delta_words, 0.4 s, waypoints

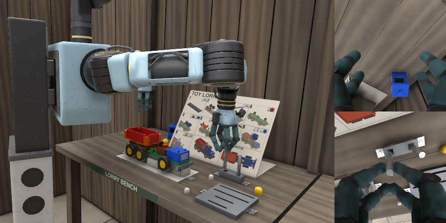R 202 275 887, 0 100 0, 54 0 -84, 7, tips 19 -12 130, 19 11 131, -19 5 130, -19 -7 130. L -104 229 1354, 0 100 0, 11 0 99, 87, tips 18 52 131, 19 -52 131, -19 -51 131, -19 52 132. Base. Camera 389, 1 18 98, 100 -4 0

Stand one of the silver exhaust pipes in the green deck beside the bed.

R left 132 up 67 away 55 ccw 8 close 7t500508497i500487494m500488493r500511494 L right 0 tipaway 0 close 1t500500500i500500500m500500500r500500500 B500500500
